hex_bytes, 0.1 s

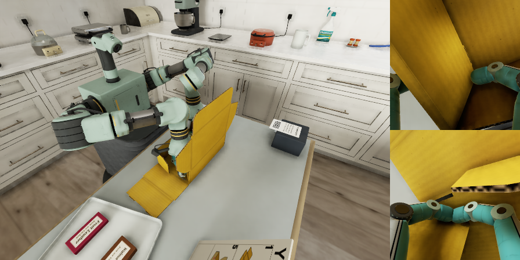R -39 541 397, 9 95 -29, 14 27 95, 0, tips 0 -9 130, 3 1 130, -10 3 132. L 4 528 619, 8 100 -5, -55 0 -83, 32, tips 0 30 131, 17 -15 131, -18 -7 130. Base. Camera 555, 0 64 76, 100 1 0

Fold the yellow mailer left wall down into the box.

800800800800800800F178008008008008008008008008007F48027FF800800800DEF800800800800800800800800800800800800
